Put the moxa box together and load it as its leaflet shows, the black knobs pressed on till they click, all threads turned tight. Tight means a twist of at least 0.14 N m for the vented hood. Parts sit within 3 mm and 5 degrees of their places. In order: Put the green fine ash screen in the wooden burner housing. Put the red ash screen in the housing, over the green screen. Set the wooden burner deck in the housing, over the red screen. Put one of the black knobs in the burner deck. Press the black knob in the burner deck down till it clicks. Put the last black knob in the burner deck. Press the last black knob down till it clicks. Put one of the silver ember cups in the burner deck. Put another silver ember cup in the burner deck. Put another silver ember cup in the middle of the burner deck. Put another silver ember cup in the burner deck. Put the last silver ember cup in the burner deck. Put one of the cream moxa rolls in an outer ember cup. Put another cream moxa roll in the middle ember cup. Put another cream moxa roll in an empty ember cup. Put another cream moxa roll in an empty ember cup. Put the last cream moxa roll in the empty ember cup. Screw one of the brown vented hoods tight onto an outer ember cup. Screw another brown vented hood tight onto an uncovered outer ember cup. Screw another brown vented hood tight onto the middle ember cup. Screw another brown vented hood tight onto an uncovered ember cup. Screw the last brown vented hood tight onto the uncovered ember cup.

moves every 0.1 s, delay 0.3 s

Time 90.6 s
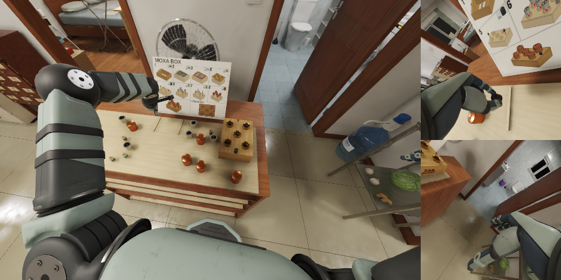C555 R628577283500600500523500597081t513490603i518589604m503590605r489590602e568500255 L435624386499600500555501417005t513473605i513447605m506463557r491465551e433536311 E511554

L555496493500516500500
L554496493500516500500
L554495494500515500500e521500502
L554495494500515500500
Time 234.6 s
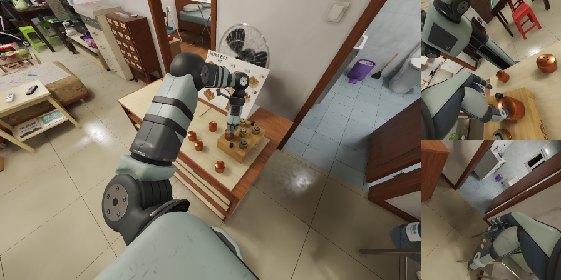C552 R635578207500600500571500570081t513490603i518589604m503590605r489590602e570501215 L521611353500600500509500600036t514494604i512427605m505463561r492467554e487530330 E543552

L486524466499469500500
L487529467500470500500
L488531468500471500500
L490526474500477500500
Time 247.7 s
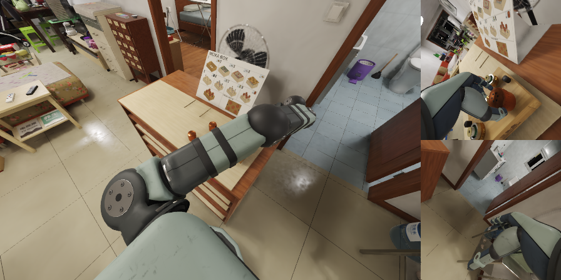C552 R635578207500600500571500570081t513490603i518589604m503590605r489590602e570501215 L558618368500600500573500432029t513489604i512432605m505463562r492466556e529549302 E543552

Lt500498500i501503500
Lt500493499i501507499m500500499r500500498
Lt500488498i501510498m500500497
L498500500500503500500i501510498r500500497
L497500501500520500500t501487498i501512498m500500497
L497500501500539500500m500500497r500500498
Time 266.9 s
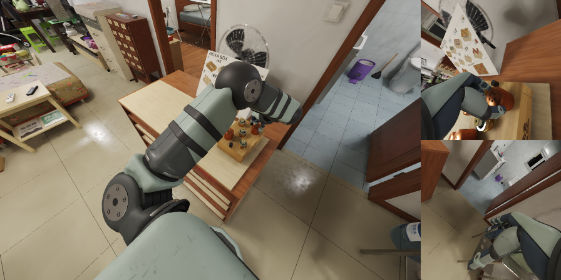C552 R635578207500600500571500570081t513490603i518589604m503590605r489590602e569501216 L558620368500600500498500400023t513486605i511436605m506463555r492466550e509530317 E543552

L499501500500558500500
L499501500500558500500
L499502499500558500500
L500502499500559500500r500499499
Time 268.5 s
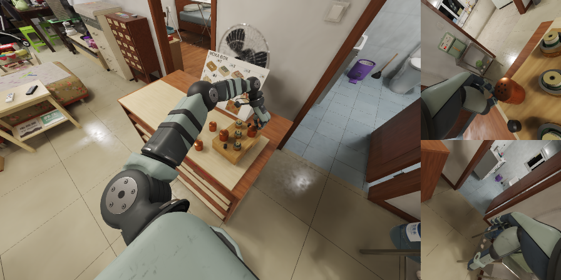C552 R635578207500600500571500570081t513490603i518589604m503590605r489590602e570501215 L559621367500600500433500574000t512462600i517458602m506463553r492464547e495556337 E543552

Lt500497501i500503501
Lt500494500i500506500
Lt500499500i500503500
Lt500506500i499496500
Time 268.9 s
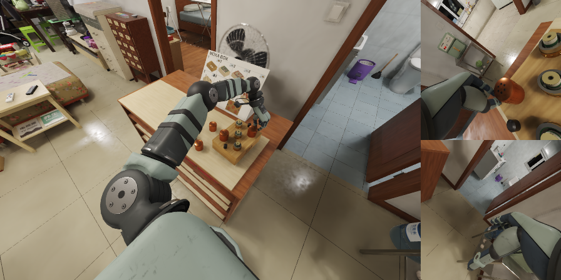C552 R635578207500600500571500570081t513490603i518589604m503590605r489590602e570501215 L558621368500600500433500574000t513468605i514451606m506464562r492466556e495556338 E543552

L499498499t500510500i499491500
Lt500512500i499488500
Lt500512500i499488500
Lt500512500i500489500
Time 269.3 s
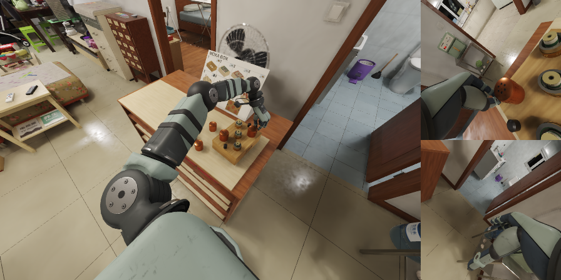C552 R635578207500600500571500570081t513490603i518589604m503590605r489590602e570501215 L558621368500600500433500574002t512471605i513450606m506464563r492466556e495556338 E543552

L498498499t500512499i500489499
L498493499500493500500t500512499i500489499
L498488499500485500500
L499489498500475500500t500505500
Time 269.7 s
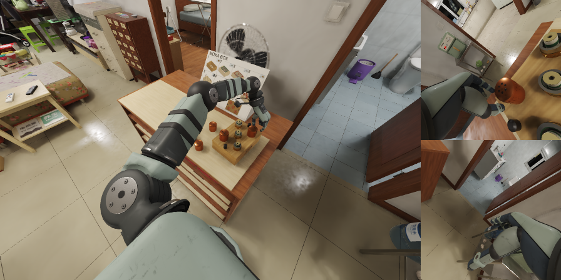C552 R635578207500600500571500570081t513490603i518589604m503590605r489590602e570501215 L558621368500600500433500574023t512485605i513436606m506463563r492466556e495556338 E543552

L499494498500466500500
L499498499500461499500
L499499500500462499500
L499499500500474500500
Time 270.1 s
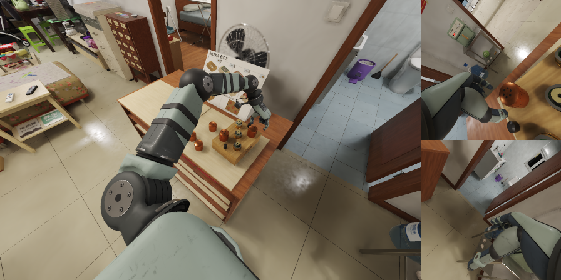C552 R635578207500600500571500570081t513490603i518589604m503590605r489590602e570501215 L559617367499600500412499548036t512494604i512428605m506463563r492466556e489543336 E543552

L499500499500489500500
Lt503499500
Lt504499500
L499499498t505499501
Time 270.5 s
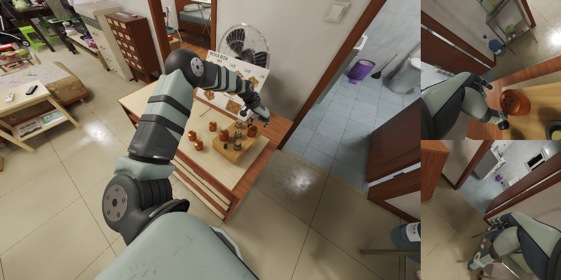C552 R635578207500600500571500570081t513490603i518589604m503590605r489590602e570501215 L558617368500600500401500512036t510494604i512428605m506463563r492466556e485535334 E543552

L497494497t505499501
L493487494t506499501
L487490491
L481500489t500501500
L484512492t498500499
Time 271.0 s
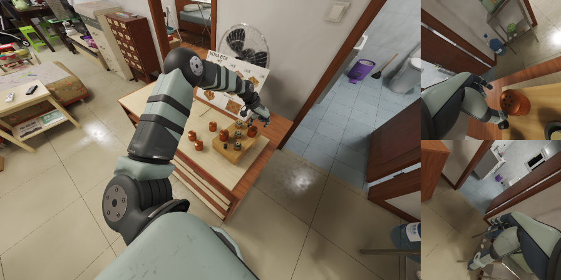C552 R635578207500600500571500570081t513490603i518589604m503590605r489590602e570501215 L558616367500600500401500512035t513494605i512428605m506463563r492466556e483532333 E543552

L493517496
L499514499t498500500
L500506500
hold
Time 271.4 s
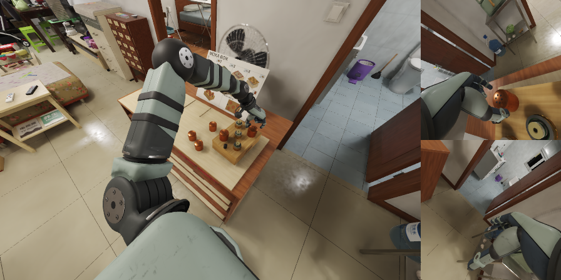C552 R635578207500600500571500570081t513490603i518589604m503590605r489590602e570501215 L552617364500600500401500512035t514494604i512428605m506463563r492466556e481531333 E543552

hold
hold
hold
hold
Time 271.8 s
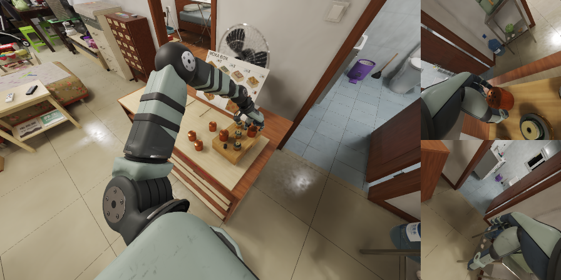C552 R635578207500600500571500570081t513490603i518589604m503590605r489590602e570501215 L552620364500600500401500512036t513494605i512428605m506463563r492466556e480532333 E543552

L501499499
hold
hold
hold
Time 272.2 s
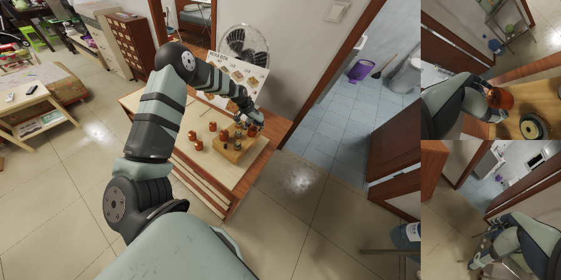C552 R635578207500600500571500570081t513490603i518589604m503590605r489590602e570501215 L552620364500600500401500512036t512494605i512428605m506463563r492466556e481532333 E543552

Lt500498500i500504500
Lt500496500i500506500
Lt500496500i500506500
Lt500496500i500505500
Lt500496500i500505500
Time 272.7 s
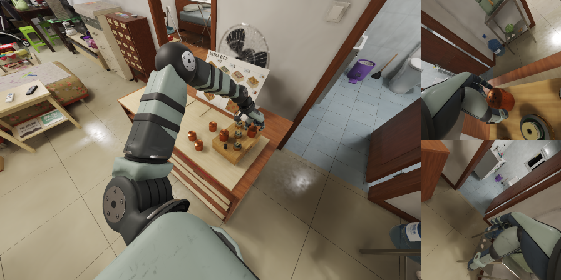C552 R635578207500600500571500570081t513490603i518589604m503590605r489590602e570501215 L552620364500600500401500512034t513493605i512430605m506463563r492466556e481532333 E543552

Lt500496500i500505500
Lt500501500i501500500
Lt500492499i501508499m500500499r500500499
Lt501482497i502517497m500500497r500500497
Lt502474494i503525493
L499500499500505500500m500500497r500500498
L499502499500517500500t502474493i503526492m500500497r500500498
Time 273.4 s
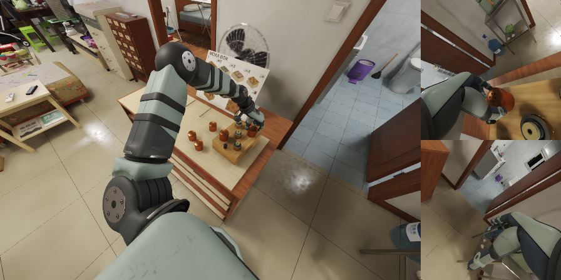C552 R635578207500600500571500570081t513490603i518589604m503590605r489590602e570501215 L552620364500600500401500512025t513487604i513437605m506463561r492466555e481532333 E543552

L499503499500527500500r500500498
L499502499500532500500m500500497r500500498
L499502498500528501500t495475493r500500498
L498502497500517501500
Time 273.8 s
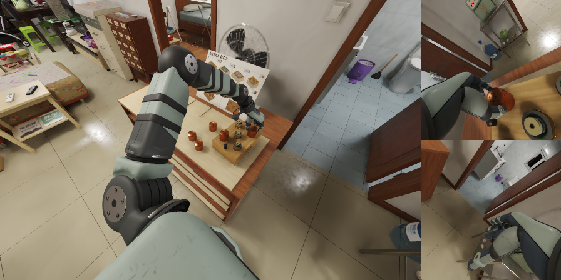C552 R635578207500600500571500570081t513490603i518589604m503590605r489590602e570501215 L553620364500600500405500532023t518486604i511437605m506463558r492466552e483536335 E543552

Lt489476494i505527492m500500498r500500498
hold
hold
Lt493486497i503517496
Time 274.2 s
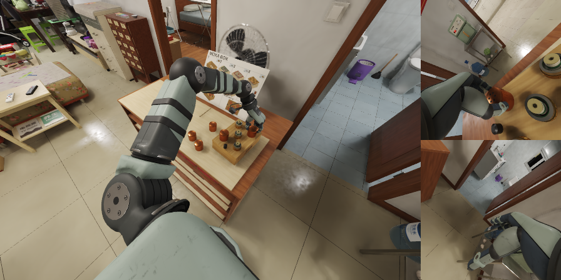C552 R635578207500600500571500570081t513490603i518589604m503590605r489590602e570501215 L552620364499600500416499555022t521485604i512437605m506463555r492466550e486541337 E543552

L499501500t499497500i500503500m500500501
Lt500501500i499500500r500500501
Li499499500
L499500500t499500500
L499497499t499501500i500499500
L498487499t499504500i500497500
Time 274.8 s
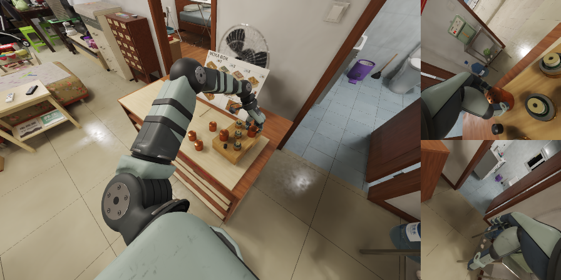C552 R635578207500600500571500570081t513490603i518589604m503590605r489590602e570501215 L552620364499600500417499555025t523487604i511435605m506463555r492466549e486541336 E543552

L495478499500498500500t495508500i501492500m500500503r500500502
L479478497500488500500t493507500m500500505r500500504
L461484494500477499500t493504500i501496500m500500505r500500504e458464490
L448490492500470499500t495501500m500500504r500500503e447463486
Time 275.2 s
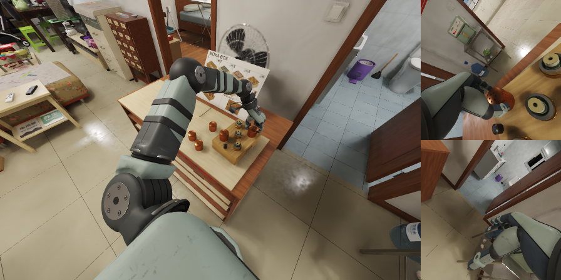C552 R635578207500600500571500570081t513490603i518589604m503590605r489590602e570501215 L552617364499600500417499555029t522489604i511433605m506463555r492466550e485538335 E543552

L443496492500468500500r500500502
L442500492500467500500
L443501492500467500500r500500501
L444500491499467500500
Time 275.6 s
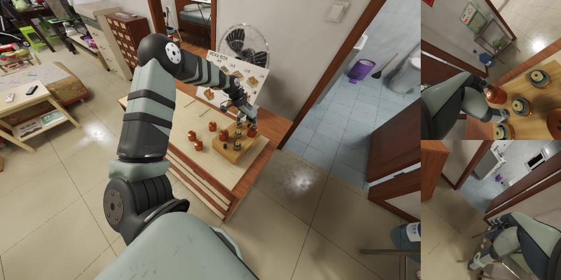C552 R635578207500600500571500570081t513490603i518589604m503590605r489590602e570501215 L536611362500600500403500525037t514495604i512427605m506464561r492466554e465523329 E543552

L445501491499468501500
L445507491500468501500e478485475
L448515492500470501500e498484481
L456527494500474500500e514492497
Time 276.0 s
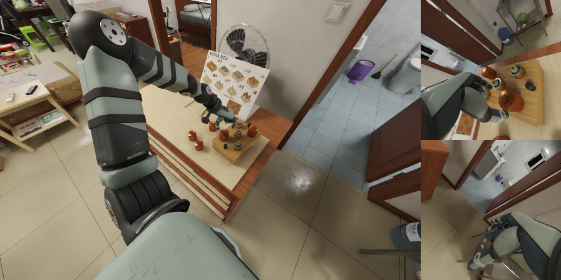C552 R635578207500600500571500570081t513490603i518589604m503590605r489590602e570501215 L513612359501600500403500477037t513494604i512427605m506463562r492466555e445516319 E543552

L465536496500479500500e521504513
L474535497500485501500e520510519
L481525497500490501500e515511516
L489513497500494500500e508507510
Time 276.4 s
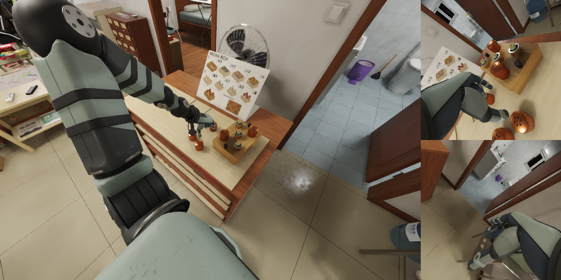C552 R635578207500600500571500570081t513490603i518589604m503590605r489590602e571501216 L493620356500600500420500440037t513494604i512427605m506463562r492466555e448513318 E543552

Le503503504
hold
hold
hold
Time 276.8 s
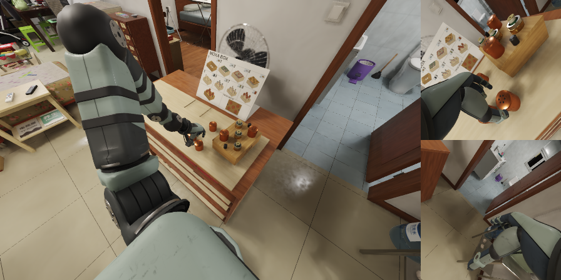C552 R635578207500600500571500570081t513490603i518589604m503590605r489590602e570501215 L486629355500600499429499429037t513494604i512427605m506463562r492466555e451516321 E543552

hold
L500507500
L501515500
L501518500
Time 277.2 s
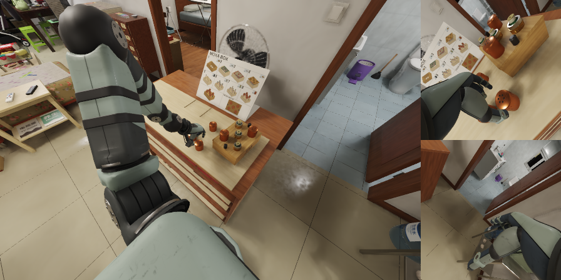C552 R635578207500600500571500570081t513490603i518589604m503590605r489590602e570501215 L486629355500600499429499430037t513494604i512427605m506463562r492466555e452516321 E543552

L500516501
L499510500
L499503499
hold
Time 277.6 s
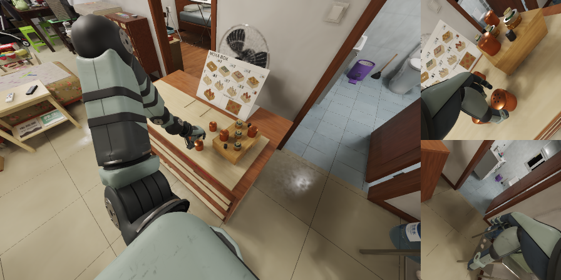C552 R635578207500600500571500570081t513490603i518589604m503590605r489590602e570501215 L487635355500600499429499430037t513494604i512427605m506463562r492466555e451522327 E543552

hold
hold
hold
Lt499496500i500503500
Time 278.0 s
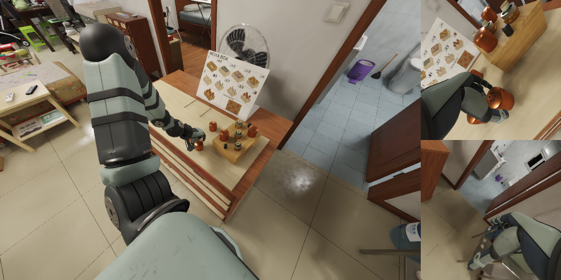C552 R635578207500600500571500570081t513490603i518589604m503590605r489590602e570501215 L487637356500600499429499430037t513494604i512427605m506463562r492466555e451523327 E543552

Lt499494500i500505500
Lt500494500i500505500
Lt500495500i500505500
Li500505500
Lt500496500i500505500
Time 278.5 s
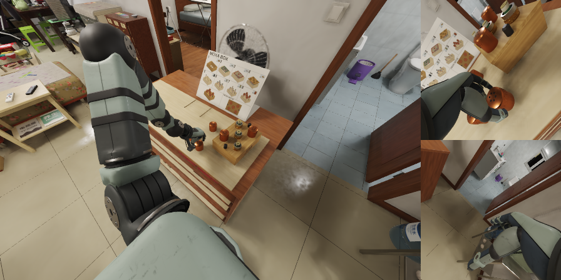C552 R635578207500600500571500570081t513490603i518589604m503590605r489590602e570501215 L487637356500600499429499430031t512490604i512431605m506463562r492466555e451523327 E543552

Lt500499500i500501500
Lt501495500i501505500m500500499r500500499
L500493499i501505499m500500497r500500497
L501481499t501494499i501507499
L506467500501497500500t500493499m500500497r500500498e520471477
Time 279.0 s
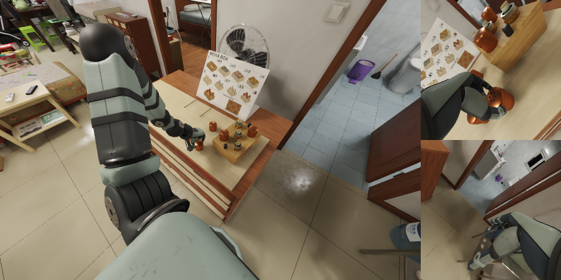C552 R635578207500600500571500570081t513490603i518589604m503590605r489590602e570501215 L487637356500600499429499430026t512488604i512434605m506463562r492466555e451523327 E543552

L514455500501493500500m500500497r500500498e539462466
L522450501500489500500r500500498e557461456
L528450501500486500500t500494500e558467450
L534457502500483500500e555477449
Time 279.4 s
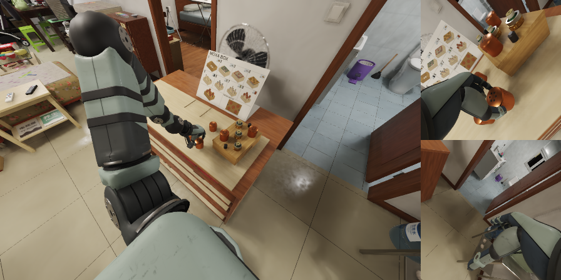C552 R635578207500600500571500570081t513490603i518589604m503590605r489590602e571501215 L488627356500600500431500428025t513487604i513435605m506463558r492466552e459512318 E543552

L541465503500479499500m500500499r500499499
L547476504500475499500
L552488505500473499500e557510467
L554497505500472500500e547515480
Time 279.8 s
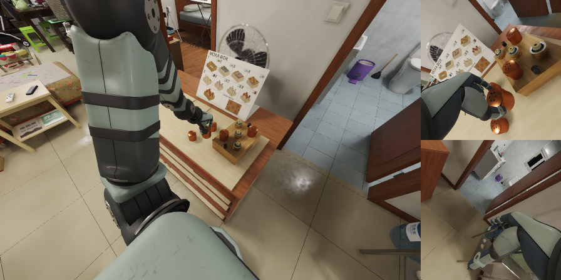C552 R635578207500600500571500570081t513490603i518589604m503590605r489590602e570501216 L500609357499600500448499414025t513487605i513435605m506463556r492466550e482501298 E543552

L554500505500471499500e534516494
L546501504500475499500e523515505
L533505503500482499500e516514512
L518506502501489499500e510511511
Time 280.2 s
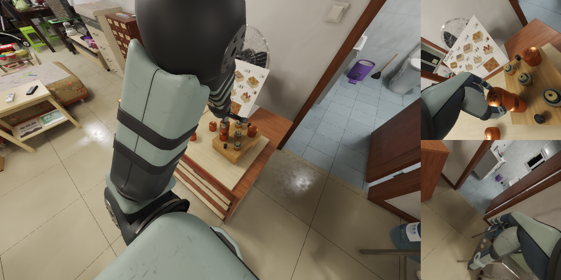C552 R635578207500600500571500570081t513490603i518589604m503590605r489590602e570501216 L522604360499600500484499401025t513487605i513435605m506463556r492465550e502506288 E543552

Le505506506
hold
L498499500
hold
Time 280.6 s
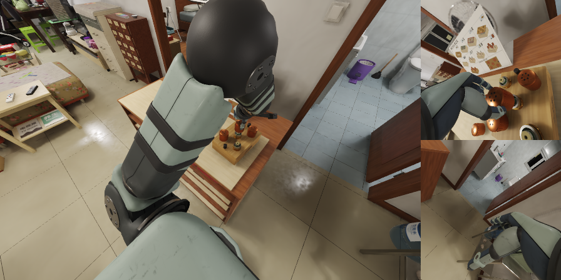C552 R635578207500600500571500570081t513490603i518589604m503590605r489590602e570501215 L535606360500600500508500400025t513487605i513435605m506463556r492465550e506510291 E543552

L498503501499500500500
L498509501e498503514
L497514502498500500500e497505519
L497517502
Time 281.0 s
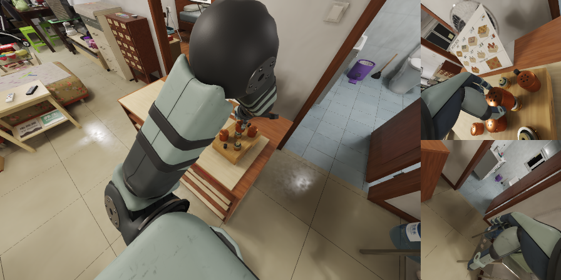C552 R635578207500600500571500570081t513490603i518589604m503590605r489590602e570501215 L535606361500600500508500400025t513487605i513435605m506463556r492465550e506510292 E543552

L498516501
L498515500
L499513499
L498513499
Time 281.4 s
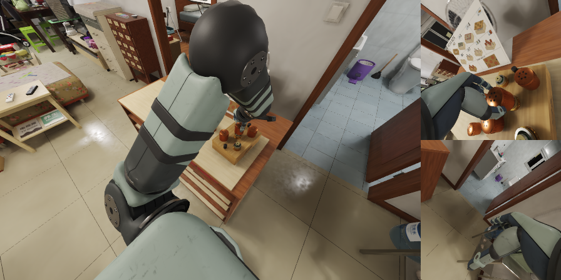C552 R635578207500600500571500570081t513490603i518589604m503590605r489590602e570501215 L534613361499600498508498400025t513487605i513435605m506463556r492465550e507513298 E543552

L499509500
hold
L499500500
hold
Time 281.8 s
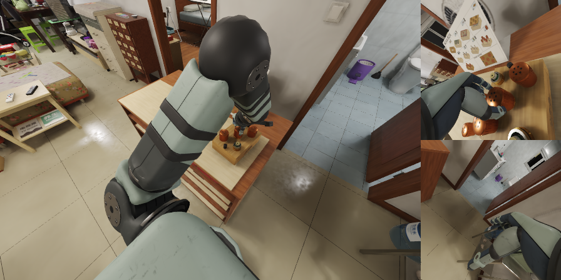C552 R635578207500600500571500570081t513490603i518589604m503590605r489590602e570501215 L534618361499600498508498400025t513487605i513435605m506463556r492465550e509516300 E543552

hold
L499500500499521500500
L499500500499542500500
L499500500500552500500
L499501500500552500500t501493499
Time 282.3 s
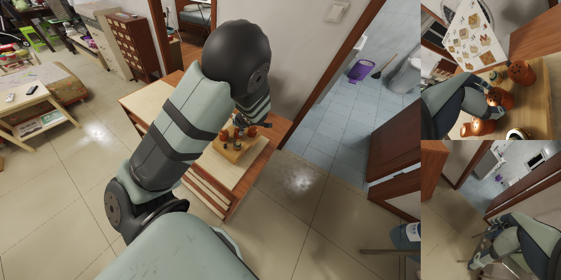C552 R635578207500600500571500570081t513490603i518589604m503590605r489590602e570501215 L534619361499600498505498400025t512487605i513435605m506463556r492465550e507515301 E543552

L499500499500553500500
L499500499500553500500
L499501499500554500500
L500500499500553500500
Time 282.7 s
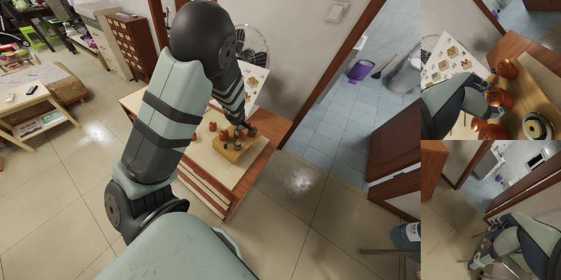C552 R635578207500600500571500570081t513490603i518589604m503590605r489590602e570501215 L535619361498600498438497422025t513487605i513435605m506463556r492465550e492513312 E543552

L500500499500553500500
L499500498500553500500
L499501498500553500500
L499501498500552500500
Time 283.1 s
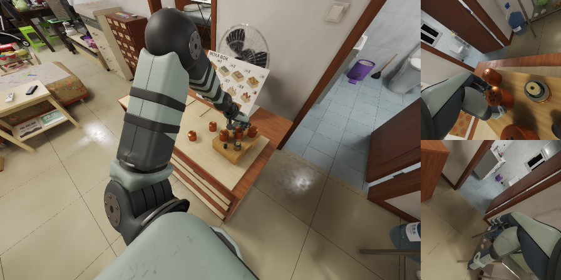C552 R635578207500600500571500570081t513490603i518589604m503590605r489590602e570501215 L535619361497600499401497487025t513487605i513435605m506463556r492465550e484520324 E543552

L499500498500553500500
L499500497500553500500
L499501497500553500500
L498501498500552501500
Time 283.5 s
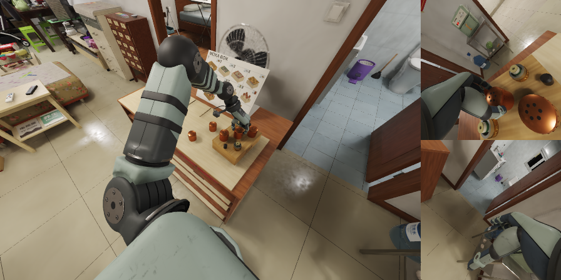C552 R635578207500600500571500570081t513490603i518589604m503590605r489590602e570501215 L535619361498600502425498566025t513487604i513435605m506463556r492465550e485534333 E543552

L498500498500552501500
L498500498500551501500
L498501498500552501500e527516492
L499500497500549501500e530500486
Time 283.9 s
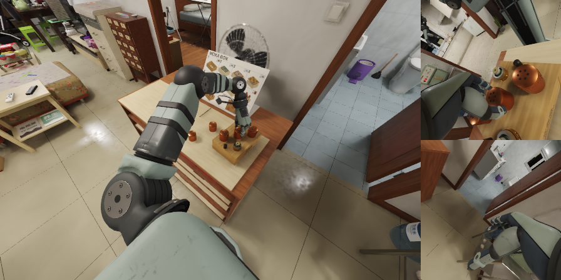C552 R635578207500600500571500570081t513490603i518589604m503590605r489590602e570501215 L534619361500600503483497598025t513487604i512435605m506463556r492465550e490552339 E543552

L499499497500532501500
hold
L498500498500502500500
hold
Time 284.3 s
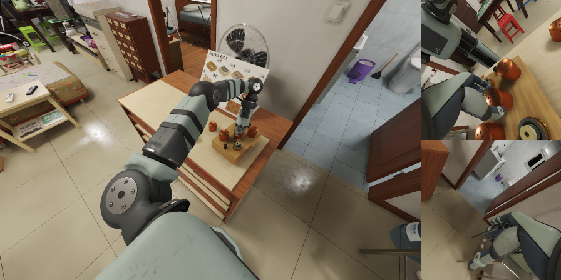C552 R635578207500600500571500570081t513490603i518589604m503590605r489590602e569501215 L534619361501600502551498586025t513488604i513436605m506463556r492465550e499555335 E543552

hold
L499499498t500495500i500503500
Lt500498500i500501500e501498499
Lt500500499i500499500
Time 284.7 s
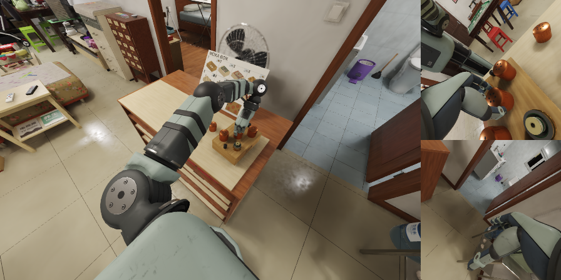C552 R635578207500600500571500570081t513490603i518589604m503590605r489590602e570501215 L534619361501600502555498584026t513488604i513436605m506463556r492465550e499555335 E543552

Lt500501500
L499499499i500499500
L499497499500498500500t500501500i500499500
L499492499500492500500t500502500i500497500e496492500
